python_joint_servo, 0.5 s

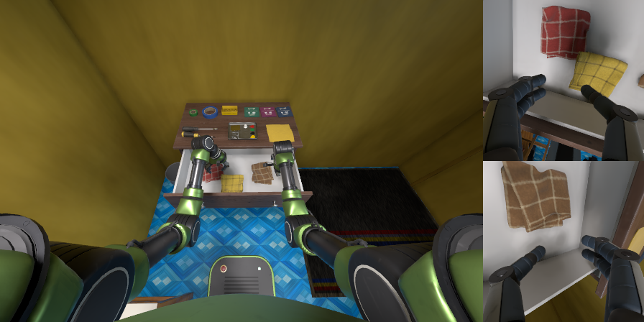R joints -4 18 84 -6 -109 -3, 643 -200 135, 56 -2 -83, 83 13 55, 56, tips 0 -37 146, 12 35 146, -12 36 146. L joints -6 19 89 28 -96 110, 591 139 163, 3 18 -98, 16 -97 -17, 53, tips 0 36 145, 12 -35 147, -12 -35 147. Torso joints 706. Base. Head 0 54. Camera 108 0 921, 58 0 -81, 0 -100 0
right.servo_j([-0.071, 0.317, 1.474, -0.099, -1.898, -0.050])
right.gripper.move(0.056)
right.move_thumb(0.000, -0.037, 0.146)
right.move_index(0.012, 0.035, 0.146)
right.move_middle(-0.012, 0.036, 0.146)
left.servo_j([-0.107, 0.327, 1.562, 0.493, -1.671, 1.923])
left.gripper.move(0.053)
left.move_thumb(0.000, 0.036, 0.145)
left.move_index(0.012, -0.035, 0.147)
left.move_middle(-0.012, -0.035, 0.147)
torso.move(0.706)
base.move(0.000, 0.000, 0.000)
head.move(-0.001, 0.948)

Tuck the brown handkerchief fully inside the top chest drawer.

right.servo_j([-0.119, 0.332, 1.413, -0.341, -1.838, -0.426])
right.move_index(0.012, 0.036, 0.146)
left.gripper.move(0.054)
left.move_thumb(0.000, 0.035, 0.145)
